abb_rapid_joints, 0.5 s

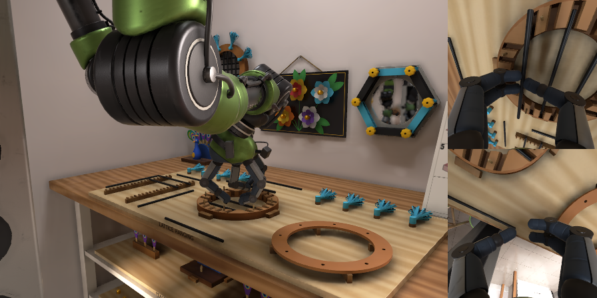R joints -20 -13 107 37 -103 80, 323 -68 820, 2 -3 -100, 59 -81 3, 17, tips 0 -18 129, 12 17 131, -12 17 131. L joints -21 14 72 9 -109 22, 510 52 786, 27 0 -96, -96 1 -27, 2, tips 0 10 129, 12 -9 130, -12 -9 130. Torso joints 694. Base. Camera -181 -543 1048, 70 70 -17, 70 -71 -2
T_ROB_R: MoveAbsJ [-20.1,-12.9,106.5,37.5,-102.7,79.5], vmax, fine, tool0;
T_ROB_R: g_MoveTo 17.0;
T_ROB_R: Set_thumb [0.0,-17.5,129.1];
T_ROB_R: Set_index [11.5,16.5,130.5];
T_ROB_R: Set_middle [-11.5,16.7,130.7];
T_ROB_L: MoveAbsJ [-21.2,14.2,71.9,8.7,-108.6,21.6], vmax, fine, tool0;
T_ROB_L: g_MoveTo 1.8;
T_ROB_L: Set_thumb [0.0,9.6,128.6];
T_ROB_L: Set_index [11.5,-9.2,129.8];
T_ROB_L: Set_middle [-11.5,-9.3,129.8];
Set_torso [694.3];
Set_base [0.0,0.0,0.0];

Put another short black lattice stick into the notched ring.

T_ROB_R: g_MoveTo 17.1;
T_ROB_R: Set_thumb [0.0,-17.6,129.0];
T_ROB_R: Set_index [11.5,16.8,130.6];
T_ROB_R: Set_middle [-11.5,16.2,130.6];
T_ROB_L: MoveAbsJ [-20.9,15.4,65.8,9.1,-103.7,21.0], vmax, fine, tool0;
T_ROB_L: g_MoveTo 0.0;
T_ROB_L: Set_thumb [0.0,4.9,125.5];
T_ROB_L: Set_index [11.5,-4.6,127.3];
T_ROB_L: Set_middle [-11.5,-4.6,127.3];
Set_base [0.2,0.2,0.0];
